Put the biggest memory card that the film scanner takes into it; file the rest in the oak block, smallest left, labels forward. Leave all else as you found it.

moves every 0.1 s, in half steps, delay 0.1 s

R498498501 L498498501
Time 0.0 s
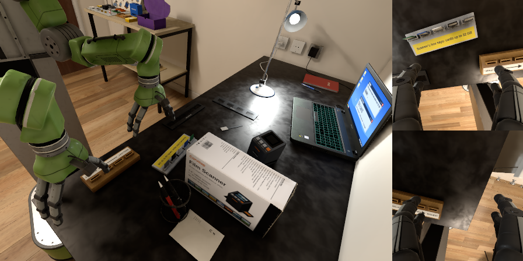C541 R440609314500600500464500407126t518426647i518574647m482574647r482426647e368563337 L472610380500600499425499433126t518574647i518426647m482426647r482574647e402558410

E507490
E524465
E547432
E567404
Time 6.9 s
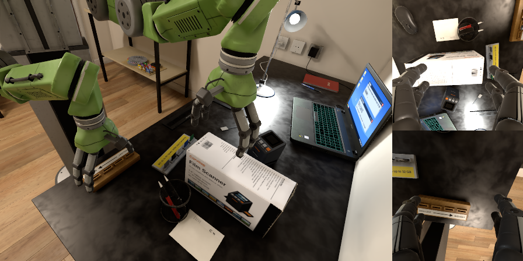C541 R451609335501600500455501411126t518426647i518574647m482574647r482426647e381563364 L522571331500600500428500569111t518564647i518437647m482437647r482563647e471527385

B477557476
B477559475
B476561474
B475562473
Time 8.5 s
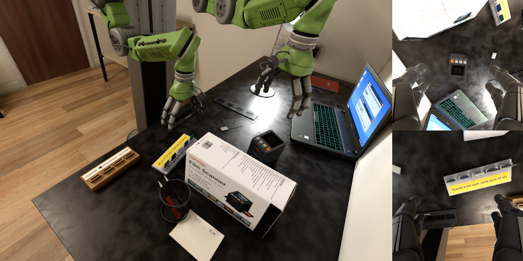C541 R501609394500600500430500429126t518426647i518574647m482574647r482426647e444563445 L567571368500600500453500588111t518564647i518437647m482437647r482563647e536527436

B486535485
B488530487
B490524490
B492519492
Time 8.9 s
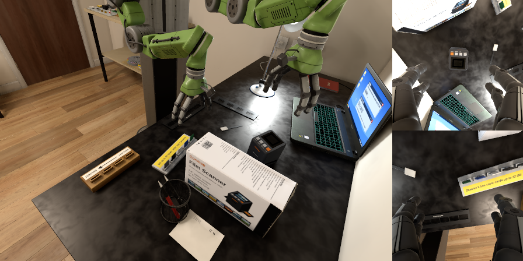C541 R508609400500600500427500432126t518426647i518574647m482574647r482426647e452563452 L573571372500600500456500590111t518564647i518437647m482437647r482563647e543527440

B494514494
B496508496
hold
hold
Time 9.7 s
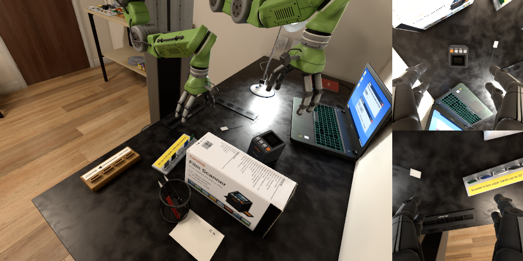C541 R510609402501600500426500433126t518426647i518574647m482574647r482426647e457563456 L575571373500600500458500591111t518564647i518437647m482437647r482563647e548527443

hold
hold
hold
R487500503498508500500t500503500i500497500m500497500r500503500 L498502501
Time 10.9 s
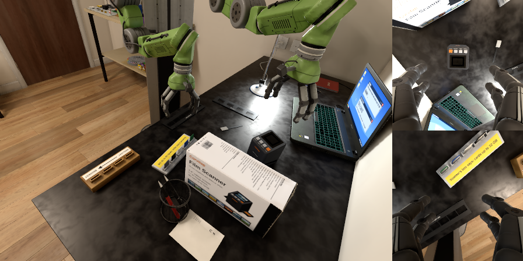C541 R492612405496599485405492471087t518445647i518548647m482548647r482452647e443570469 L576580374500600500458500591111t518564647i518437647m482437647r482563647e548532444

R447506507486536497500t500508500i500489500m500489500r500511500 L499534506
R448506509486534497500t500509500i500489500m500489500r500511500 L499534506
R448508509486534497500t500509500i500488500m500488500r500512500 L499534504
R448508509485534496500t500509500i500488500m500488500r500512500 L499534504
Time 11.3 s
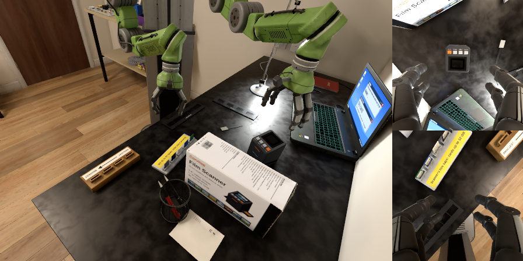C541 R482613406494597477400493494066t518455647i518537647m482537647r482463647e437572475 L576587374500600500458500591111t518564647i518437647m482437647r482563647e548536445

R448506509485534496500t500509500i500487500m500487500r500513500 L501532504
R446506509485532494500t500512499i500487499m500487499r500513499 L501530504
R446508509485532494500t500512499i500487499m500487499r500513499 L499528504
R448508509485534494500t500512500i500494500m500494500r500506500 L499524504
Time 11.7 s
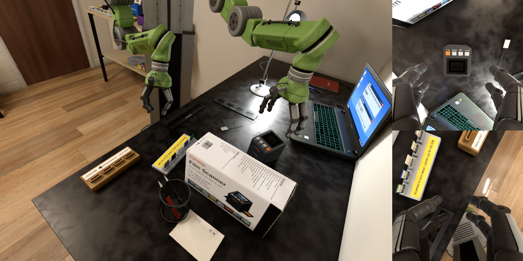C541 R469615407491594467403499523034t518470646i518520647m482520647r482480647e427573486 L577595375500600500458500591111t518564647i518437647m482437647r482563647e548539446

R448506509484532492500t500512500i500495500m500495500r500505500 L499520504
R450506508484530490500t500511500i500497500m500497500r500503500 L500516502
R453506507485528492500t500503499i500492498m500492498r500508498 L500514502
R463506507489522493500t500513494i500477490m500477490r500523490 L500512502
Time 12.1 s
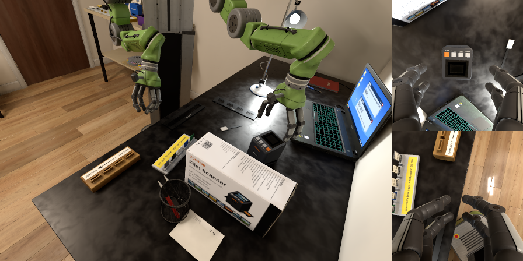C541 R458616409489591459411509545015t518482646i518514646m482514646r482486646e420572496 L577600375500600500458500591111t518564647i518437647m482437647r482563647e548541446

R474504506491516496500t500503500i500501500m500501500r500499500 L498508501
Rt500508498i500492497m500492497r500508497
Rt500495503i500511505m500508503r500492503
R500498502500500500500t500497502i500508503
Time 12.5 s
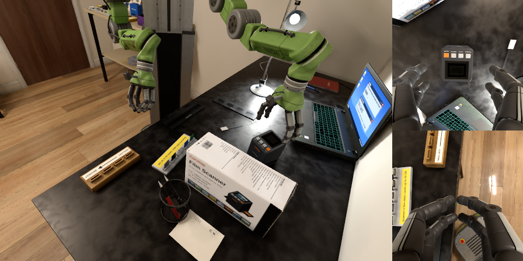C541 R455617409488589456415513551000t518489644i518505643m482507644r482493644e418572499 L577601375500600500458500591111t518564647i518437647m482437647r482563647e548541446

Rt500497502
hold
hold
R498500501
L499496504
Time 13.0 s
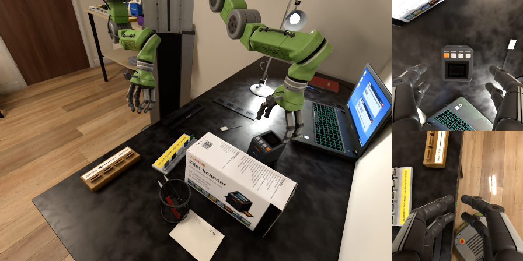C541 R455617409488589457415513551012t518486646i518514647m482514646r482486646e418572499 L577601375500600500458500591111t518564647i518437647m482437647r482563647e547541446

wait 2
L498498501
hold
R506498493 L498504501t500493500i500504500m500504500r500496500
R518498478 L500512502
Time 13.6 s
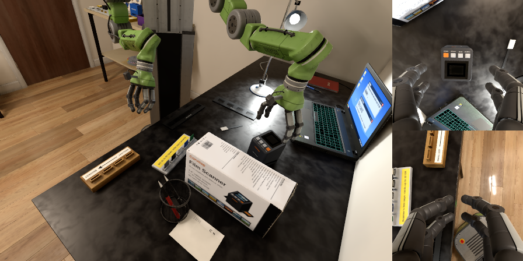C541 R455617409488589457415513551012t518486646i518514647m482514646r482486646e419572498 L577601375500600500458500591111t518564647i518437647m482437647r482563647e547542447

R531500458 L500522500t500495500r500496500
R545500437 L500532498i500504500m500504500r500496500
R554500425 L500538498m500504500r500496500
R559500424 L502542500t500499500i500503500
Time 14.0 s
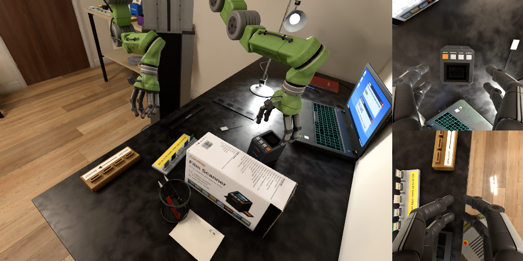C541 R463617398488589457415513551012t518486646i518514647m482514646r482486646e428574485 L577607375500600500458500591100t518557647i518442647m482442647r482558647e548543446

R559498424 L500544502t500494501i500512501m500512501r500488501
R559498422 L497546503t500500499i500501500m500501500r500499500
R557498422 L498542501t500495500i500508500m500509500r500491500
R557498422 L500538502t500502499i500495499m500495499r500505499
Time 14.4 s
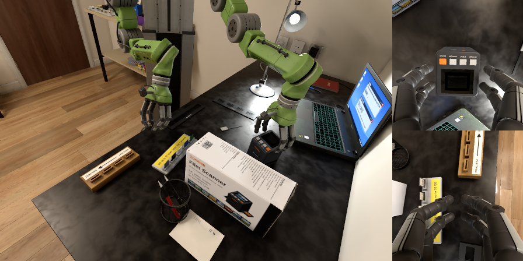C541 R475617382487589457415512551012t518486646i518514647m482514646r482486646e437572472 L577616374500600500458500591089t518554647i518449648m482449648r482551647e548544446

R556500426 L499534504t500502500
R555500429 L497526503t500503500m500494499r500507499
R542506443 L497520503r500503500
R522518469 L498516501m500499500
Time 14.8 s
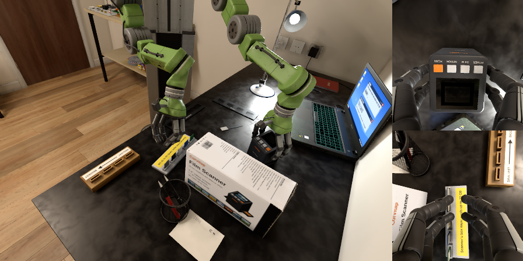C541 R487618365487589457415512551012t518486646i518514647m482514646r482486646e450566455 L577624375500600500458500591095t518556646i518445647m482445647r482555647e548545445

R507520489 L498510501
R500510500
hold
hold
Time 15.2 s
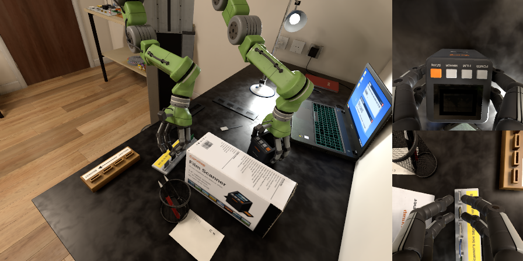C541 R491621361488589457415513551012t518486646i518514647m482514646r482486646e453563451 L577626374500600500458500591096t518556647i518444647m482444647r482556647e548545444

hold
R496516499
R497532497
R496534499
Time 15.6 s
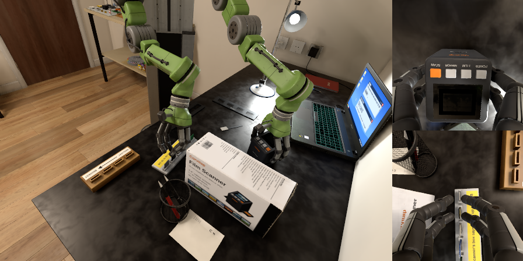C541 R490624361488589457415513551012t518486646i518514647m482514646r482486646e453563450 L577626374500600500458500591096t518556647i518444647m482444647r482556647e548545444

R498526501
R497514503
hold
hold
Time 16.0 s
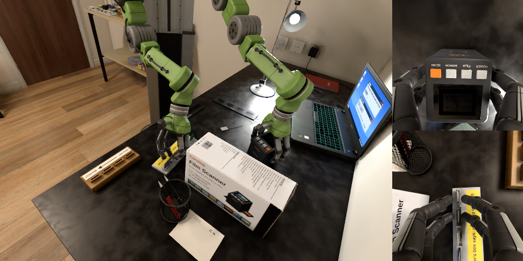C541 R490629360488589457415513551012t518486646i518514647m482514646r482486646e453563450 L577627374500600500458500591096t518556647i518444647m482444647r482556647e548545444

hold
hold
hold
R498498500
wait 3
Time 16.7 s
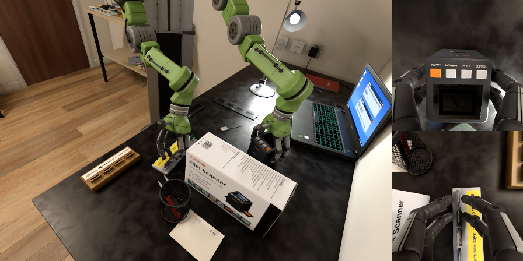C541 R490628360488589457415513551012t518486646i518514647m482514646r482486646e453563450 L577626374500600500458500591096t518556647i518444647m482444647r482556647e548545444

Rt500505500i500495500m500495500r500505500 Lt500494500i500505500m500505500r500495500
hold
Rt500505500i500495500m500495500r500505500 Li500505500m500505500r500495500
Rt500505500i500495500m500495500r500505500 Li500505500m500505500r500495500
Rt500504500i500495500m500495500r500505500 Li500505500m500505500r500495500
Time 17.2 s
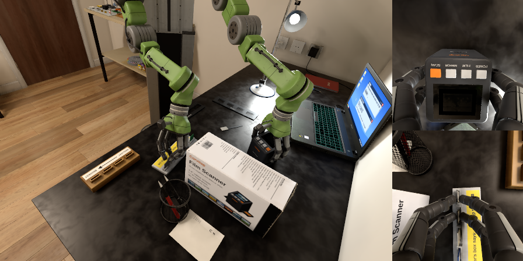C541 R490628360488589457415513551001t518492646i518509647m482509647r482491647e453563450 L577626374500600500458500591085t518551647i518450647m482449646r482551647e548545444

Rt500501500i500499500m500499500r500501500 Lt500498500i500505500m500505500r500495500
Rt500502498i500495497m500495497r500505497 Lt500497500i500500501m500500501r500501500
Rt500505497i500491495m500491495r500509495 Lt500494500i500511500m500511500r500489500
Rr500509495 Lt500478498i500534495m500534495r500466495
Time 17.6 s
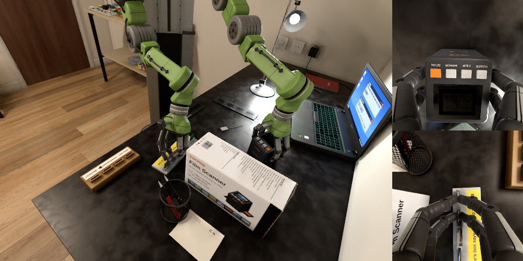C541 R490628360488589457415513551000t518493646i518506646m482507646r482493646e453563450 L577626374500600500458500591084t518550646i518450647m482450647r482550647e548545444

Rt500501500i500497499m500496499r500504499 Lt500463493i500554484m500554484r500446485
R498484501r500503499 Lt500458490i500558479m500559479r500441479
R499462504500498500500 Lr500441480
R499450510498490501500t500502499m500496498
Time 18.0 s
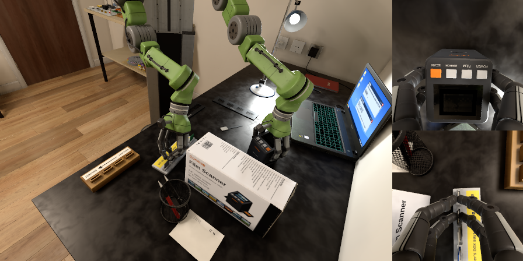C541 R490626360488589457415513550000t518493646i518506646m482508647r482493646e453563450 L577627374500600500458500591079t518548646i518453646m482453646r482548646e548545444

R498450522492478506500
R497456528489472510500 Lt500460491
R498466531489470510500
R500476531489468512500 L497484503
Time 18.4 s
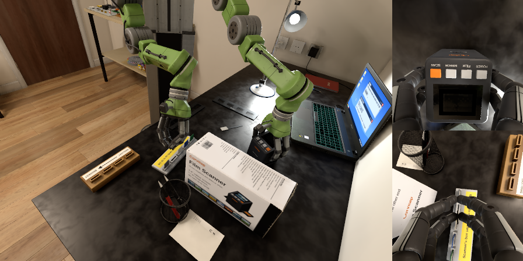C541 R491615365492586449406511532000t518493646i518506646m482507646r482493646e448567459 L577627374500600500458500591079t518548646i518453646m482453646r482548646e548545444

R500480533488468515500 L497462503500502500500
R497482534488470515500 L491442502500510500500e494502507
R499482535486470515500 L483432504500524500500
R500484533485470517500 L478428507502532500500
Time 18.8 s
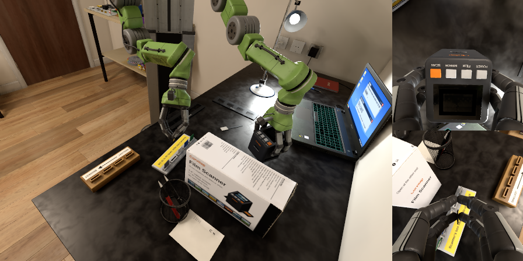C541 R491612371496580441401503511000t518493646i518506646m482507646r482493646e444570466 L576618375500600500463500593079t518548646i518453646m482453646r482548646e547546446

R500484533485472517500 L476430506502534500500
R499484535485472517500 L474436506502536500500
R499486535485472517500 L471442507502536500500
R500486533485472517500 L465446508501536502500
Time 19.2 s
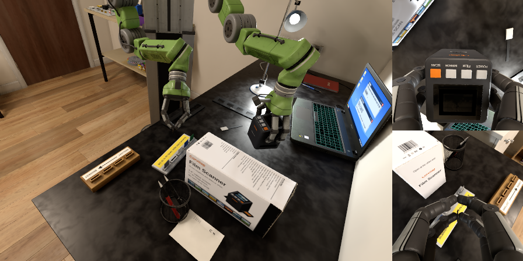C541 R492608378500573432401490489000t518493646i518506646m482507646r482493646e438572474 L571604376500600501488499599079t518548646i518453646m482453646r482548646e545545448

R498484532485472517500 L460454510503536503500
R499484535485472517500 L458460512504536501500
R499486535483472516500 L454466511502536500500
R499486535483472516500 L449472512501536502500
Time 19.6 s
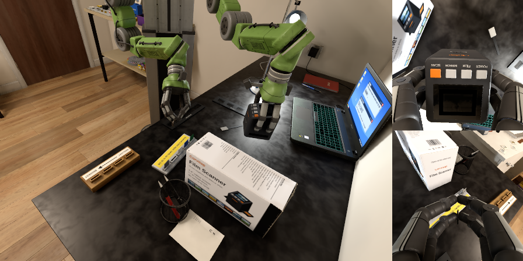C541 R492605385506565424408475471000t518493646i518506646m482507646r482493646e431574482 L562595378500600503515497599079t518548646i518453646m482453646r482548646e541544450

R499486535485472517500 L445478513503536503500
R499486535485474519500 L443482514503536503500
R499486535483474518500 L440486516501536502500
R500486533480476520500 L438490515501536502500e477508511
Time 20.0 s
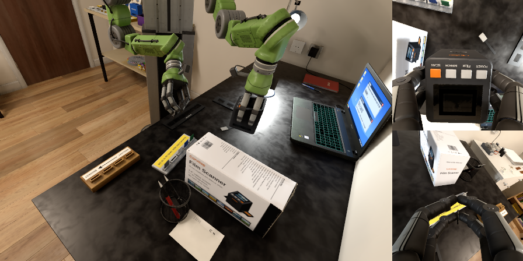C541 R493601393515556419422456455000t518493646i518506646m482507646r482493646e421573490 L549591381499600504545497589079t518548646i518453646m482453646r482548646e535544453

R501486535480478520500 L436492515501536502500e475508510
R501486535480480522500 L436494515501534502500
R500486533480480522500 L436494517503534503500
R499488535480480522500 L435494519503536503500e477492511
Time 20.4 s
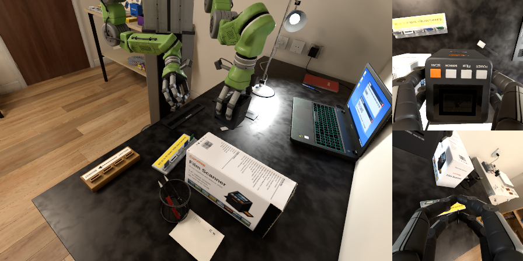C541 R493598400520546414438438452000t518493646i518506646m482507646r482493646e413572493 L535590384499600506567497574079t518548646i518453646m482453646r482548646e530546456

R501486535478480521500e480490505 L436494517501536502500e478486513
R501486535478482523500e468496502 L436496517501534504500
R501486535478482523500 L436496517501534504500e479492509
R502486533478484523500e472494497 L436492515501536504500e480488507
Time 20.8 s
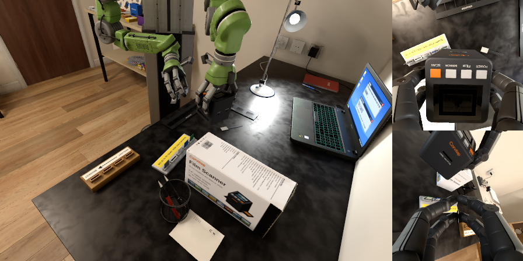C541 R493595408525536410458421456000t518493646i518506646m482507646r482493646e406570493 L521590388498600507585498553079t518548646i518453646m482453646r482548646e525544459

R502488533478484523500 L436494517501536504500e480492505
R501488535477486525500e483498496 L436494517501536504500e480490507
R501484535477486525500e479494486 L436492515501534504500e478486505
R502486533476488523500 L438494517501534504500
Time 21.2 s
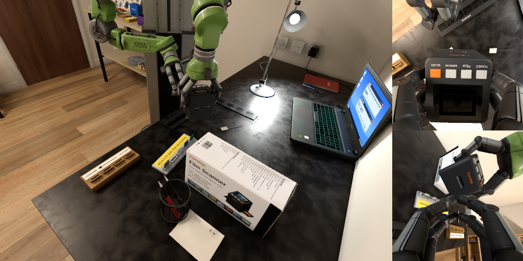C541 R494592415530526408478408467000t518493646i518506646m482507646r482493646e401569491 L507589391498600508596500528079t518548646i518453646m482453646r482548646e520542460

R502486533476488523500 L438494517501536504500
R502488532475490525500 L438494517501536504500
R502488525476490523500e498498491 L440496516501532504500e480488499
R499492510481492518500 L451496512501526502500
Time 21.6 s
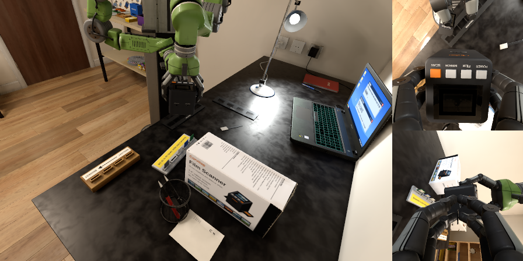C541 R494589421533515407495402482000t518493646i518506646m482507646r482493646e398568488 L495588394498600510600502505079t518548646i518453646m482453646r482548646e516541461

R497498489489496512500 L465494509501520502500
R499500481494498507500 L480494507500512502500
L493496504500504502500
hold
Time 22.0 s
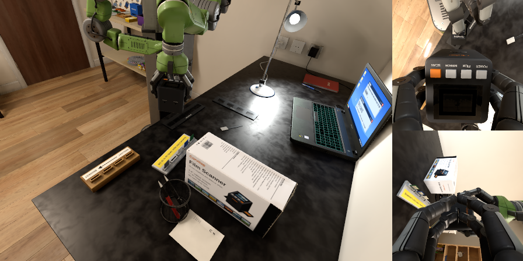C541 R494588418535511407503401490000t518493646i518506646m482507646r482493646e397568489 L488588395498599510600503492079t518548646i518453646m482453646r482548646e513540461

hold
R500498502
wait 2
L501498502
hold
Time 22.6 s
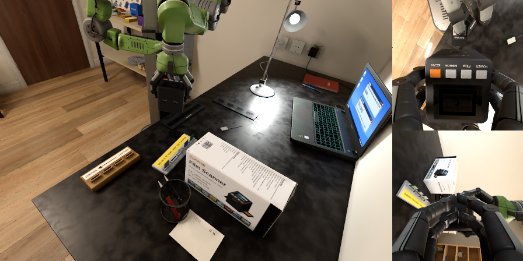C541 R494588418535511407503401490000t518493646i518506646m482507646r482493646e397568489 L488588395497599511600504492079t518548646i518453646m482453646r482548646e513540461

hold
hold
R501498496
R502498492502500500500
R500498492
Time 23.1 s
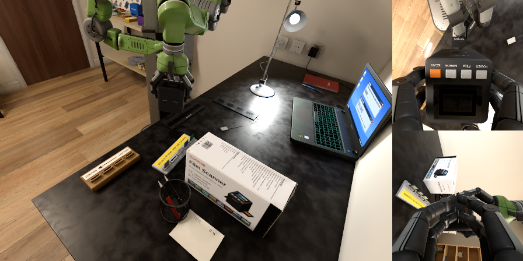C541 R494588417535511407503401489000t518493646i518506646m482507646r482493646e397568490 L488588395497599511600504492079t518548646i518453646m482453646r482548646e513540461

R500498492502502499500
R501498496
R502498500500500500500
hold
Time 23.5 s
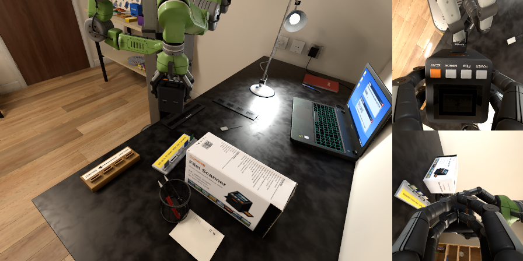C541 R494588416535512407502401488000t518493646i518506646m482507646r482493646e398568491 L488588395497599511600504492079t518548646i518453646m482453646r482548646e513540461

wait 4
R503500503
hold
hold
hold
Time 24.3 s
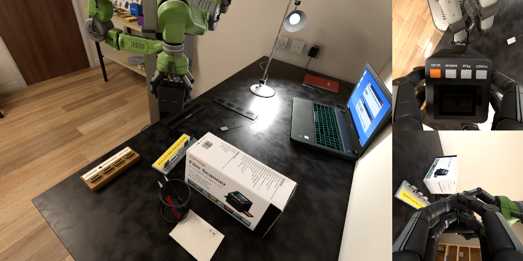C541 R494588416535512407503401488000t518493646i518506646m482507646r482493646e398568491 L488588395497599511600504492079t518548646i518453646m482453646r482548646e513540461

Rm500488493r500512493
Rm500487493r500513493
hold
Rm500488494r500511494
hold
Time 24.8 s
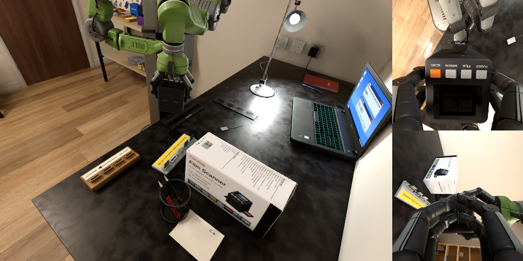C541 R494588416535512407503401488000t518493646i518506646m482507645r482493645e398568491 L488588395497599511600504492079t518548646i518453646m482453646r482548646e513540461

hold
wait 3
R500498502
R498498501
R499498498
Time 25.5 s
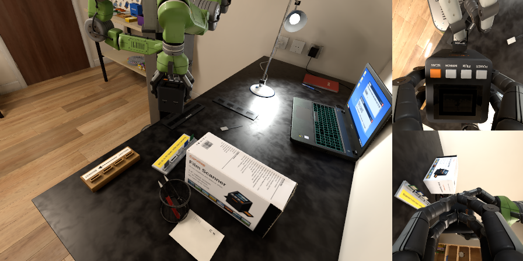C541 R494588416535512407503401488000t518493646i518506646m482506645r482493645e398568491 L488588395497599511600504492079t518548646i518453646m482453646r482548646e513540461

R500500494
R499500496
L501498502
hold
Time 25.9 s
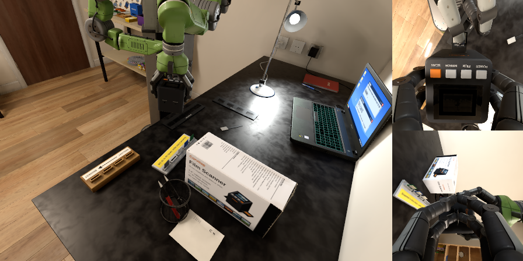C541 R494588415535512407503401488000t518493646i518506646m482506645r482493645e398568492 L488588395497599510600504492079t518548646i518453646m482453646r482548646e513540461

hold
R501500502
R503500505
hold
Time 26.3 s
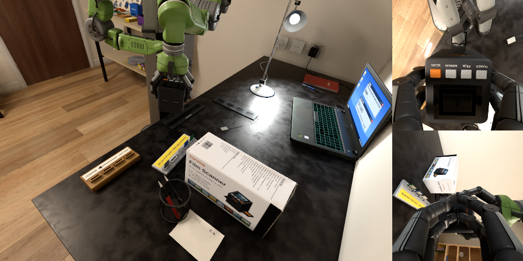C541 R494588415535512407503401488000t518493646i518506646m482506645r482493645e398568491 L488588395497599511600504492079t518548646i518453646m482453646r482548646e513540461

hold
R500500500
R499500498
R500500498
